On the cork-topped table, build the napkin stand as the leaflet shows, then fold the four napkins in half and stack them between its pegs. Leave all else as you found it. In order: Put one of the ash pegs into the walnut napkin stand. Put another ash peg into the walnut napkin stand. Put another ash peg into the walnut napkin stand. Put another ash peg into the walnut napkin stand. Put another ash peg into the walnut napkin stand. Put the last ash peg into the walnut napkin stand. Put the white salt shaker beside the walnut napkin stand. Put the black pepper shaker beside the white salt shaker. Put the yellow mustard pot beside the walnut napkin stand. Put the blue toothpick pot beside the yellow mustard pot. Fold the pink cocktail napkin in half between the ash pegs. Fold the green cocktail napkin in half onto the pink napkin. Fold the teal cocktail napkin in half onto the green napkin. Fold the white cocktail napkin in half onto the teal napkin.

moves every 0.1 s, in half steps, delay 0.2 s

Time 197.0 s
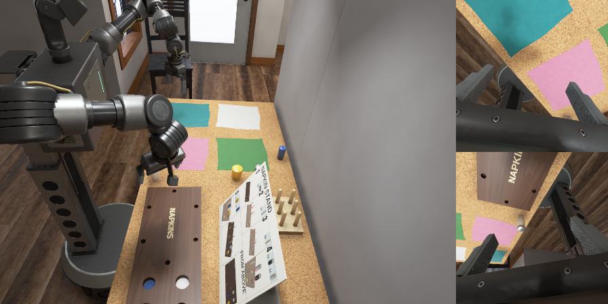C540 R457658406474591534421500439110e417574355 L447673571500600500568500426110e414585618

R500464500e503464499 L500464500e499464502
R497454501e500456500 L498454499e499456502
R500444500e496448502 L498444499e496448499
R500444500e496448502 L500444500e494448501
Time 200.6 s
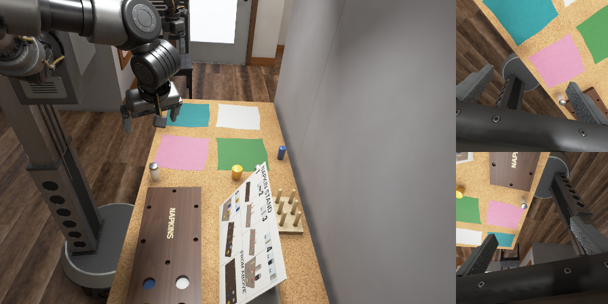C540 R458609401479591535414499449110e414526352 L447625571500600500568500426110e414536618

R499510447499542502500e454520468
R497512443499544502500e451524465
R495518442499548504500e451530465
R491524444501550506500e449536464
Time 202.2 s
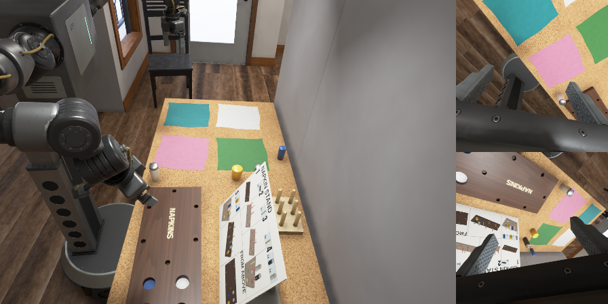C540 R453641375506586551434465566110e388567329 L447624571500600500568500426110e414536618

R513560542501530527500e547560505
R516554544498526525500
R519548544493526524500
R521542540490524522500e561538514
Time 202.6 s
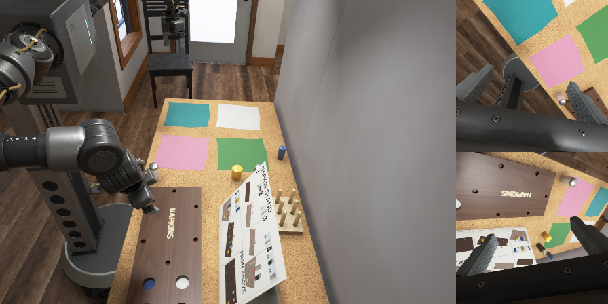C540 R456652383502586551456455577110e396578330 L447624571500600500568500426110e414536618

R523536534487522520500e564520519 Le500498500
R525528528483520518500e563504520
R526522522482520517500e568494521
R527514518478520515500e568488523
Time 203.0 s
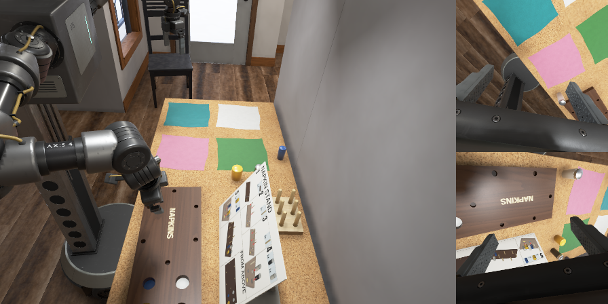C540 R460659389498588547472455585110e405583332 L447625571500600500568500426110e414536618

R526510508476518511500e558484524
R528504502476518508500e556476525 Le500498500
R527500492475518505500e550470526 Le500502500
R528494487474518502500e543468526
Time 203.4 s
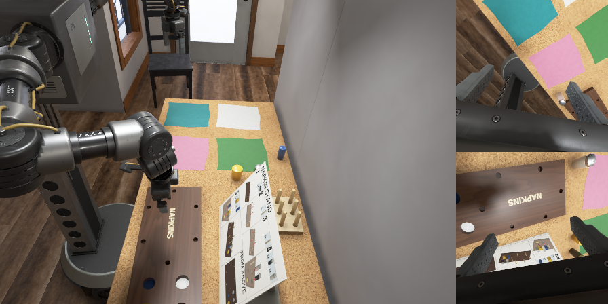C540 R465662391494594534487465593110e417582336 L447624571500600500568500426110e414536618

R527490482476516501500e538466525
R525486480477516499500e532464521
R523484477478514497500e527464520
R521484475479514498500e524466518
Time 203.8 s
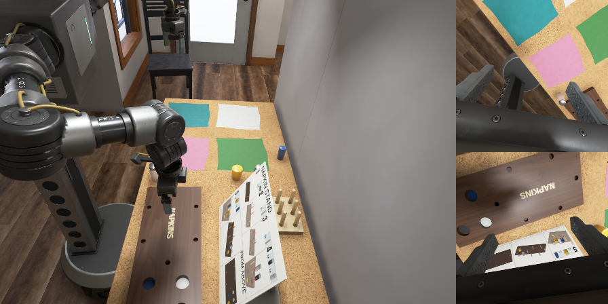C540 R471661388496598517501483598110e427574341 L447624571500600500568500426110e414536618

R518484476482512498500e517470514
R517486478485512497500e516472515
R514486483486508496500e509476508
R510488485489508498500e507480507
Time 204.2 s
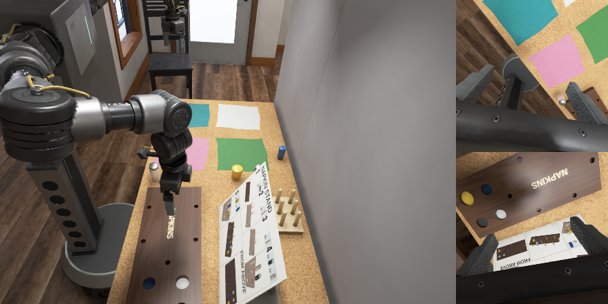C540 R474658383498600506509495599110e431568344 L447625571500600500568500426110e414536618

R505492489492504497500
R504494493
R501498498498500499500
hold
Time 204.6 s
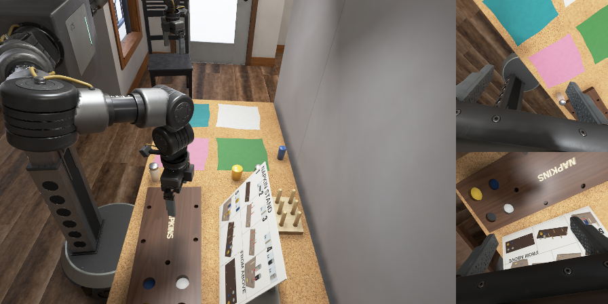C540 R476656381500600500512500599110e432565345 L447625571500600500568500426110e414536618

R500500500
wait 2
B500500503
B500500511
B500500523
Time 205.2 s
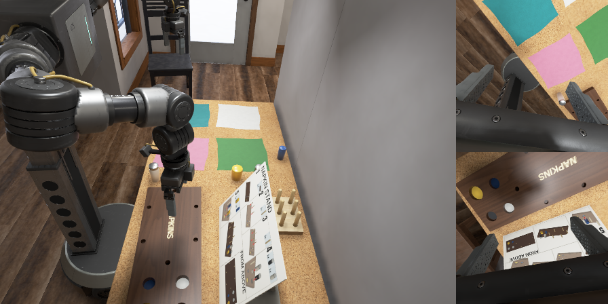C540 R476656381500600500512500599110e432565346 L447625571500600500568500427110e414536618

L499500504 B500500535
R501498506 B500500545
B500500554
L497500503 B500500563
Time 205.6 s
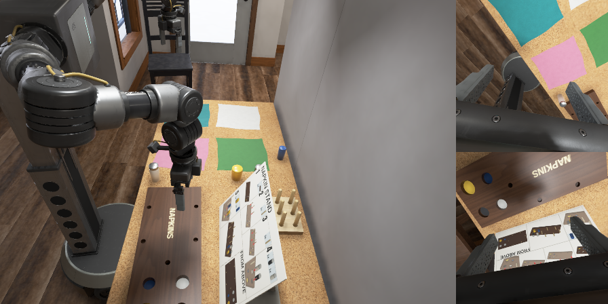C540 R484656390500600500505500600110e445565353 L441624577500600501573501432110e401536624

R499500502 B500500570
B500500575
R499500501 B500500578
B500500581
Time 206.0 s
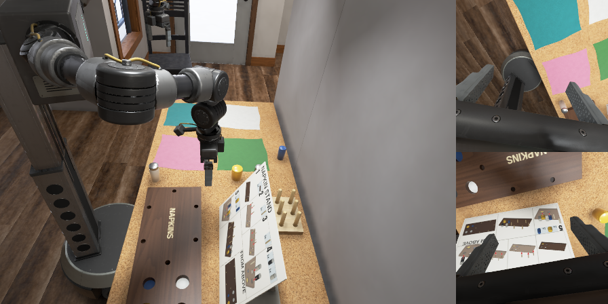C540 R499656417500600500486500599110e469565374 L421624593500600500585500447110e372536630

L498500501 B500500582
B500500582
R500498500 B500500578
B500500573
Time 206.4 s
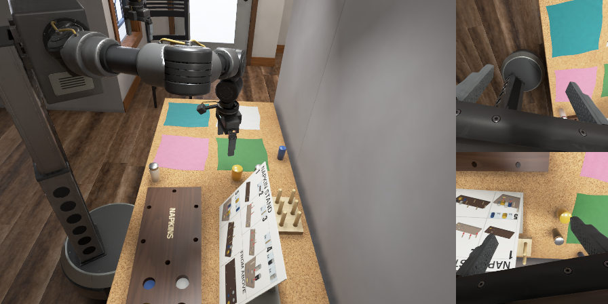C540 R511656454500600500463500593110e492565405 L394624606500600500595500468110e338536631

B500500566
B500500559
B500500550
L501500498 B500500541
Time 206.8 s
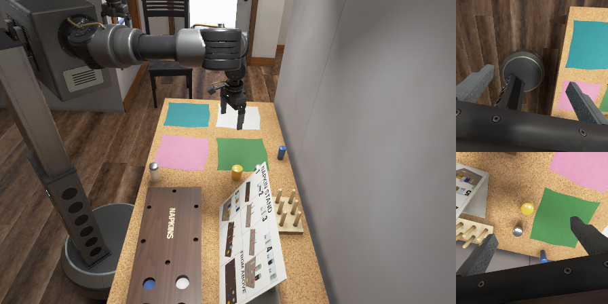C540 R514656487500600500445500584110e505565434 L368625612500600500599500488110e309536625

R499500496 B500500530
B500500519
R501500496 L504498497 B501500506
R503502495 B507500493
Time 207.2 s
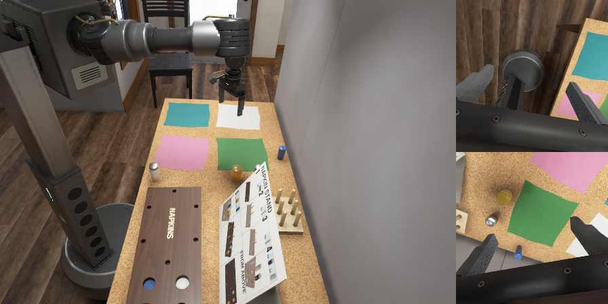C540 R513656504500600500436500577110e509565448 L354625613500600500600500499110e296536620

B518500479
R504504499 L507502503 B530499465
B541498453
L512504510 B552497443
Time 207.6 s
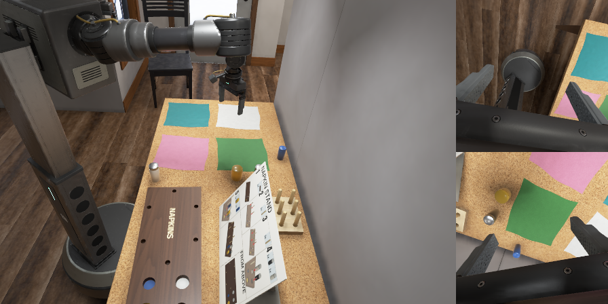C540 R515655502501600501438500579110e511566446 L360624615500600501600500496110e307536628

R509504502 B559497437
B564496430
R502502495500502500500 B566496426
B566495426
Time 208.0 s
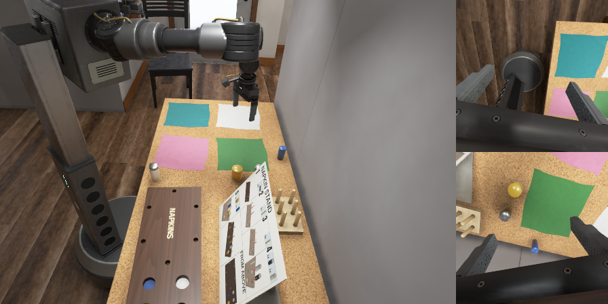C540 R531656492500600500453500588110e516566435 L398625630500600500598500479110e350536652

B565496428
L501500497 B561496433
B554497441
R497498500 B545497450
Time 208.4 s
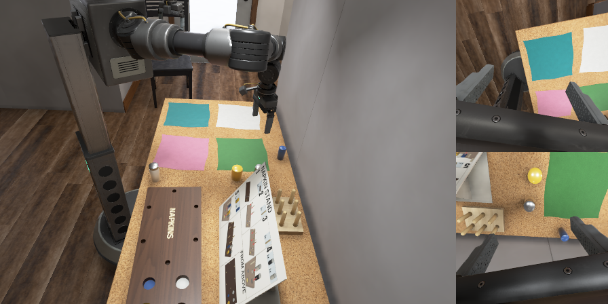C540 R547656474500600500473500596110e520566422 L446624638500600500591500459110e403536670

R494496499 B535498463
L489496496 B523499476
L489496499 B510499490
R493494504 L487498504
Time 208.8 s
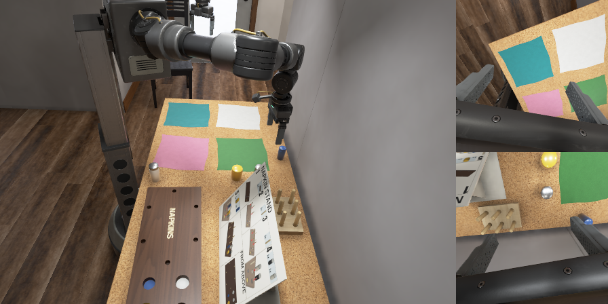C540 R555656461500600500487500599110e521566415 L478625637499600500585501447110e434536674

hold
L493498501
R501502499
hold
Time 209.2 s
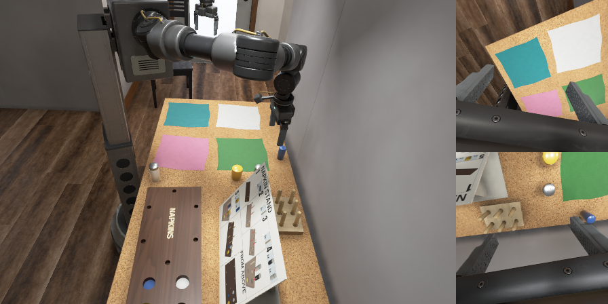C540 R555655461501600500488500599110e521566416 L478624637500600500584500446110e434536675

hold
hold
hold
hold
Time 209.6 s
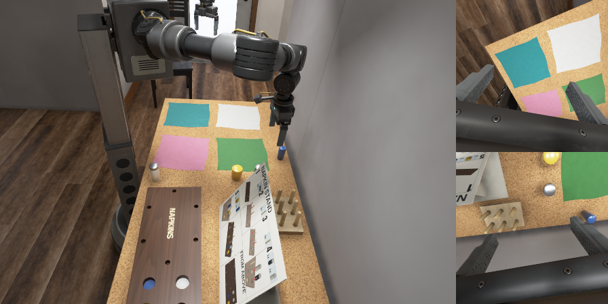C540 R555656461500600500488500599110e521566415 L480624637499600500584501446110e435536675

hold
hold
B500500500 E495501
E476503
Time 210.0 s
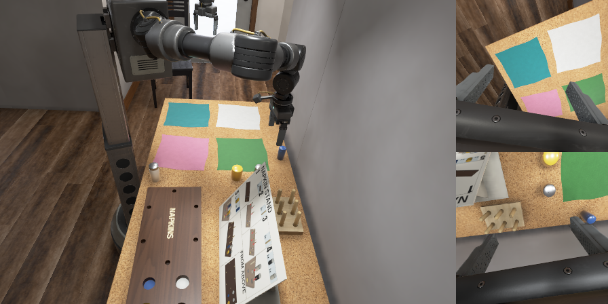C540 R555656461500600500488500599110e521566415 L479624637500600500584500446110e435536675

E447506
E413509
E383512
E359515
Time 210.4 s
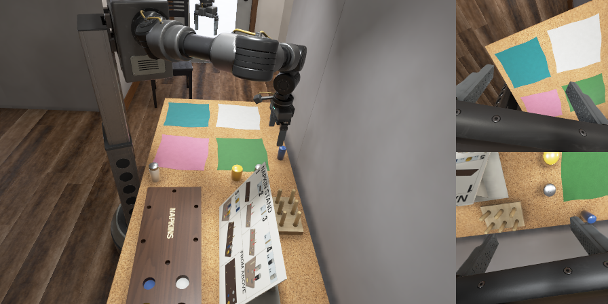C540 R555656461500600500488500599110e521566415 L479624637500600500584500446110e435536675

E346516
E344517
E352516
E372514
